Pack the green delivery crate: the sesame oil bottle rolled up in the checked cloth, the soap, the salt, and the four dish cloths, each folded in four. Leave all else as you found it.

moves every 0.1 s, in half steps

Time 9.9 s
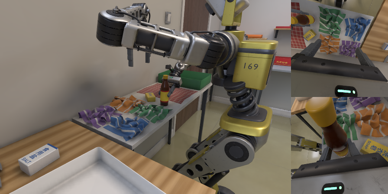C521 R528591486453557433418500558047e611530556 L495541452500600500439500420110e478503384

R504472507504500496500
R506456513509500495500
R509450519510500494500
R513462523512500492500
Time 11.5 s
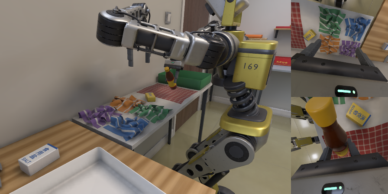C521 R541580514482595475418500558047e612501555 L495541452500600500439500420110e478503384

R517498544527500482500
R516500542525500483500e481486493
R516502542525500483500e482500498
R516508542525500480500
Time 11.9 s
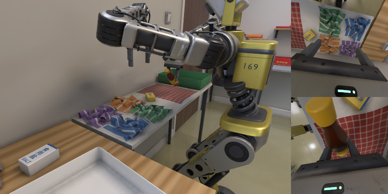C521 R545580523495600494418499558047e608499554 L495541452500600500439500420110e479503384

R514512543528500480500
R516516545530500479500e462506494
R516520545531500478500e462516496
R516526545531500478500e458522495
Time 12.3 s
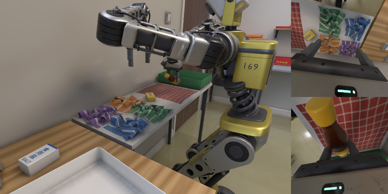C521 R549584534513598518418500558047e601500553 L495541452500600500439500420110e478503384

R514528543531500478500e458526495
R512528540528500480500e459524493
R511528536527500482500e462528494
R508530530524500484500e470536497
